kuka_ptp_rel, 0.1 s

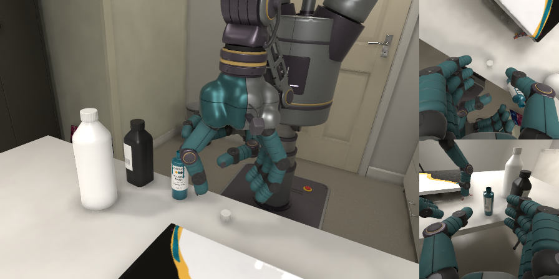R joints -9 90 2 113 29 -103 79, 697 -60 855, 94 -25 -24, -26 -97 1, 92, tips 0 -61 232, 37 58 235, 0 58 235, -37 59 235. L joints -21 73 -26 72 8 42 132, 809 52 859, 1 0 -100, 60 -80 1, 92, tips 0 62 232, 37 -58 235, 0 -58 235, -37 -58 235. Torso joints 215. Camera 1301 235 1199, -82 -39 -42, -46 89 6

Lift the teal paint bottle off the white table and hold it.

R: PTP_REL {A1 0.02, A2 0.06, A3 -0.03, A4 -0.21, A5 -0.04, A6 0.14, A7 -0.06}
R: GRIP(87.2)
R: SET_thumb({thumb_x 0.0, thumb_y 4.0, thumb_z -0.6})
R: SET_index({index_x 0.0, index_y -4.3, index_z 0.0})
R: SET_middle({middle_x 0.0, middle_y -4.3, middle_z 0.0})
R: SET_ring({ring_x 0.0, ring_y -4.3, ring_z 0.0})
L: GRIP(87.6)
L: SET_thumb({thumb_x 0.0, thumb_y -3.5, thumb_z 0.0})
L: SET_index({index_x 0.0, index_y 3.7, index_z 0.0})
L: SET_middle({middle_x 0.0, middle_y 3.7, middle_z 0.0})
L: SET_ring({ring_x 0.0, ring_y 3.7, ring_z 0.0})
